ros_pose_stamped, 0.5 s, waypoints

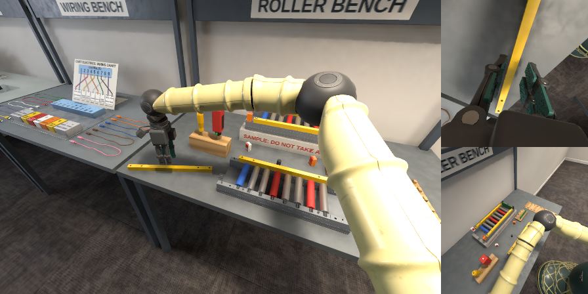R 611 366 73, -1 -1 -100, -98 -21 1, 34. Base. Camera 134 22 542, 77 20 -61, 25 -97 0
pose: {position: {x: 0.6107, y: 0.3662, z: 0.0727}, orientation: {x: 0.779, y: -0.627, z: 0.000, w: 0.004}}
gripper: {position: 0.0337}
base: {forward: 0.0000, left: 0.0000, turn_left: 0.000}

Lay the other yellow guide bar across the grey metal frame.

pose: {position: {x: 0.6121, y: 0.3650, z: 0.0281}, orientation: {x: 0.779, y: -0.628, z: 0.000, w: 0.004}}
